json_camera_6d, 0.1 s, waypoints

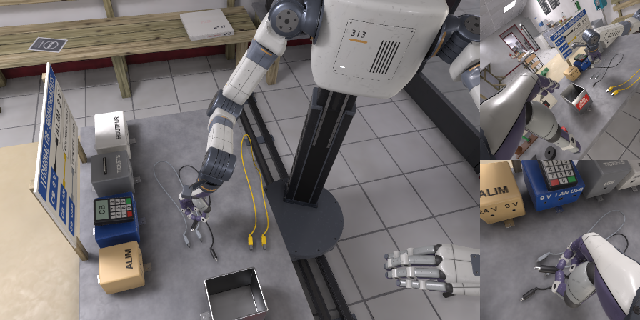R -121 171 971, 12 89 45, -81 -17 56, 0, tips 16 35 106, 20 49 107, 7 45 63, -10 42 56, -22 41 51. L 324 200 629, -35 45 82, 91 36 20, 96, tips 15 12 123, 21 -106 124, 4 -106 125, -13 -107 122, -28 -104 102. Base. Camera 1774, 6 -63 -77
{"right": {"position": [-0.121, 0.171, 0.971], "rotation": [-0.573, 0.431, -0.697, -0.810, -0.169, 0.561], "gripper": 0.000, "thumb": [0.016, 0.035, 0.106], "index": [0.020, 0.049, 0.107], "middle": [0.007, 0.045, 0.063], "ring": [-0.010, 0.042, 0.056], "little": [-0.022, 0.041, 0.051]}, "left": {"position": [0.324, 0.200, 0.629], "rotation": [0.204, -0.821, 0.533, 0.913, 0.357, 0.199], "gripper": 0.096, "thumb": [0.015, 0.012, 0.123], "index": [0.021, -0.106, 0.124], "middle": [0.004, -0.106, 0.125], "ring": [-0.013, -0.107, 0.122], "little": [-0.028, -0.104, 0.102]}, "base": [0.000, 0.000, 0.000]}

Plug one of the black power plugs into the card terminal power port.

{"right": {"position": [-0.152, 0.166, 0.974], "rotation": [-0.835, 0.239, -0.496, -0.545, -0.233, 0.805], "gripper": 0.001, "thumb": [0.020, 0.055, 0.094], "index": [0.023, 0.033, 0.094], "middle": [0.007, 0.045, 0.063], "ring": [-0.010, 0.042, 0.056], "little": [-0.021, 0.041, 0.052]}, "left": {"position": [0.324, 0.200, 0.629], "rotation": [0.204, -0.821, 0.533, 0.913, 0.356, 0.199], "gripper": 0.096, "thumb": [0.015, 0.012, 0.123], "index": [0.021, -0.106, 0.124], "middle": [0.004, -0.106, 0.125], "ring": [-0.013, -0.107, 0.122], "little": [-0.028, -0.104, 0.102]}, "base": [0.000, 0.000, 0.001]}
